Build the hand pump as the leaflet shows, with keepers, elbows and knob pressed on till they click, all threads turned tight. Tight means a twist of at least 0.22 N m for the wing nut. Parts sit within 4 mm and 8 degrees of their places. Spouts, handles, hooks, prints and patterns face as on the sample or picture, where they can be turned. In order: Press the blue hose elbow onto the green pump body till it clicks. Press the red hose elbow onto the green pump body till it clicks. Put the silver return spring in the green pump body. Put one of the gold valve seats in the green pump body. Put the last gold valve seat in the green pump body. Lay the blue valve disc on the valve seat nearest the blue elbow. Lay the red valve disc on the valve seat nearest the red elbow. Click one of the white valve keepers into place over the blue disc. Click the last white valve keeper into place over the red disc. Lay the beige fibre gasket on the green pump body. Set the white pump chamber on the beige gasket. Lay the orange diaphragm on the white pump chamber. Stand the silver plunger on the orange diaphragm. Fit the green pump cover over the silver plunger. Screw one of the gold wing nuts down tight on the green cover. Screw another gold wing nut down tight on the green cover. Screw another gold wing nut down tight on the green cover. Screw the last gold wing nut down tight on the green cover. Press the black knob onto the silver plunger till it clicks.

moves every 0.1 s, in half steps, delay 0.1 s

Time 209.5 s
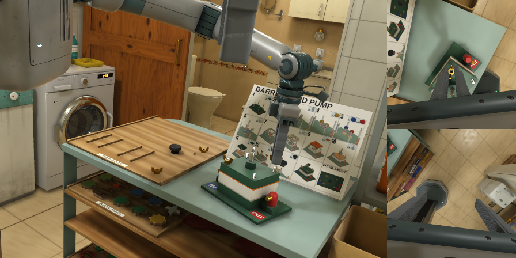C519 R510511348500600500494500400128e467457276 L570600486500600500488500401015e512511547

hold
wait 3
L498498502
L497498503
hold
hold
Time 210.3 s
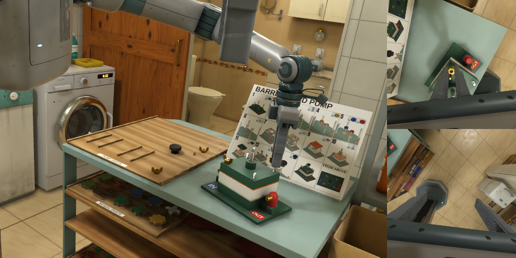C519 R510511348500600500494500400128e467457276 L570601487500600500488500401015e512513547

hold
L498504500
L498510500
L498514500
L498514502
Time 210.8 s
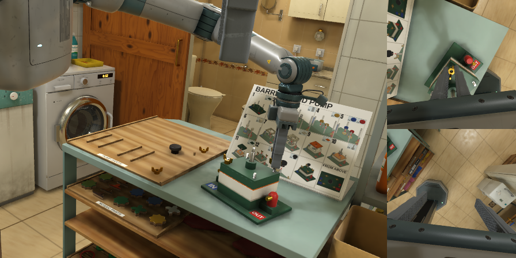C519 R510511348500600500494500400128e467457276 L570602487500600500488500401015e512513547

L498516502
L498514502500508500500
L498510502500546500500
L496504501500592500500
L496504501500628500500e508492492
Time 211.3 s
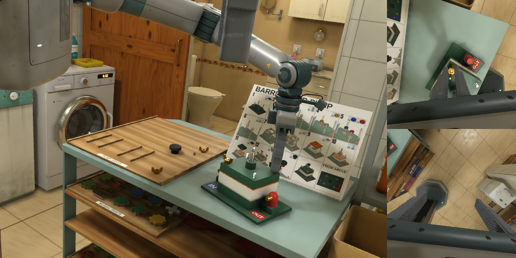C519 R510511348500600500494500400128e467457276 L570604487500600500475500403015e512514546

L496504501500642500500
L496504501500644500500
L496504501500644500500
L496504501502646500500
L496504501502646500500e508490492
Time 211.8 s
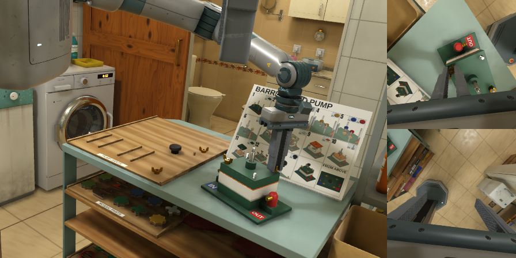C519 R510511348500600500494500400128e467457276 L570604487500600500405500470015e513512546

L496504501500646500500
L496504501500646500500
L496504501500646500500
L494504501500646500500
L494504501500646500500
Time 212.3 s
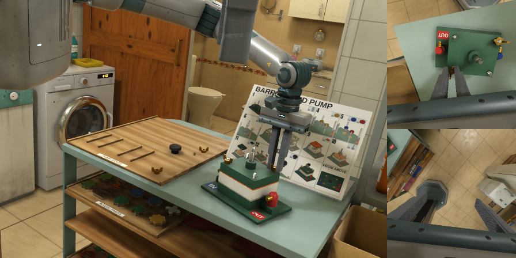C519 R510511348500600500494500400128e467457276 L570604487500600500427500569015e514510546

L494504501502646500500e508488492
L493504503500646500500
L495504503500646500500
L495504503500640500500
L495504503502620500500
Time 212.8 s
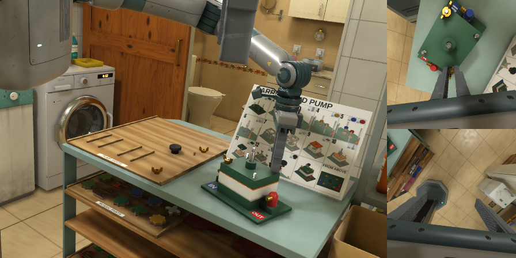C519 R510511348500600500494500400128e467457276 L570604487500600500524500597015e514508545

L495504503502592500500
L495504503502556500500
hold
hold
hold
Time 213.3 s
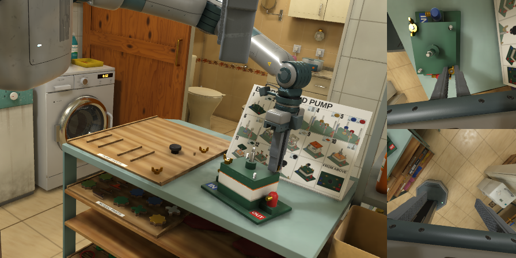C519 R510511348500600500494500400128e467457276 L570604487500600500569500572015e514507545

L495502503500500500529
L495500503500492500500
L496498501500452500500
L496496499500408500500
L496496499500374500500e503504495
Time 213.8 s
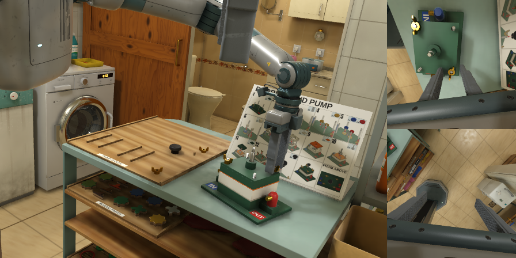C519 R510511348500600500494500400128e467457276 L570605487500600500559500581044e514507545

L498498500500360500500
L498498500500356500500
L498498500500356500500
L498498500500356500500
L500498500500356500500
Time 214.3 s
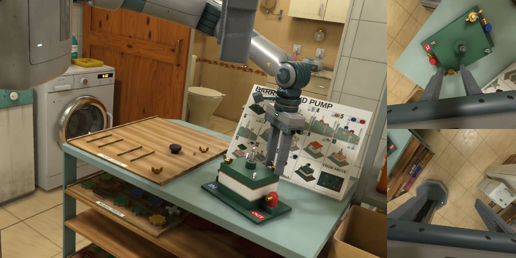C519 R510511348500600500494500400128e467457276 L569605487500600500462500592044e514509546

L498498500500356500500e501508496
L498500500500356500500
L498498500500356498500
L500498500500356500500
L498498500500356500500
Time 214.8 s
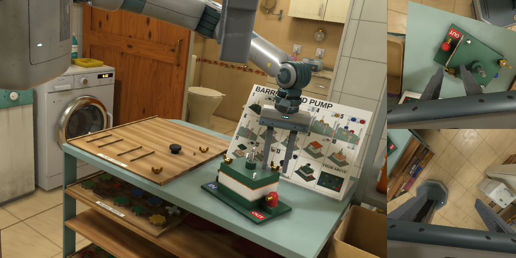C519 R510511348500600500494500400128e467457276 L570605487500600500401500512044e513511545

L498498502500356500500e501508496
L498498502500356500500
L500498502500356498500
L500498502500356498500
L498498502500356498500
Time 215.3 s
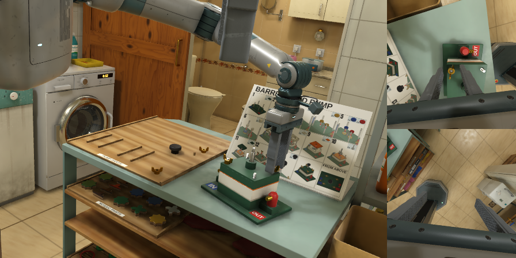C519 R510511348500600500494500400128e467457276 L570605487500600500441500419044e513513546

L498498502500356500500
L496500501500356500500e501510496
L498498502500356500500
L498498502500356500500
L498498502500356500500
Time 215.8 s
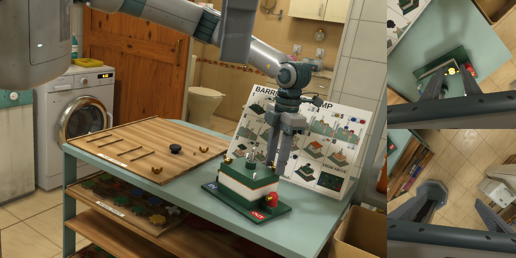C519 R510511348500600500494500400128e467457276 L570605487500600500542500409044e512515546

L498498502500356500500
L496498501500356500500
L498498502500356498500e499512496
L496498499500358500500
L498498502500374500500
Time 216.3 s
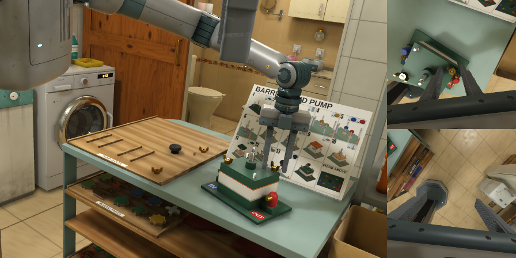C519 R510511348500600500494500400128e467457276 L570605487500600500600500492044e511519546

L498500500500400500500
L498498502500436500500
L498498500500468500460
L496498501500490500460
L498498500500498500460
